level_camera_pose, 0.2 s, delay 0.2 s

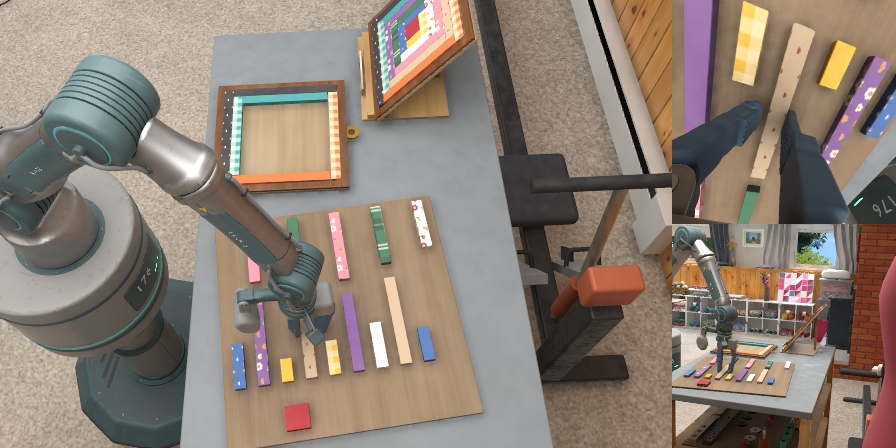R -110 1141 406, -6 100 -1, -99 -7 -15, 28. Base. Camera 1163, -3 88 48, 100 4 0
R473785351494600499401493485028 B500500500

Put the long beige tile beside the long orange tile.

R473785351494600499401494485014
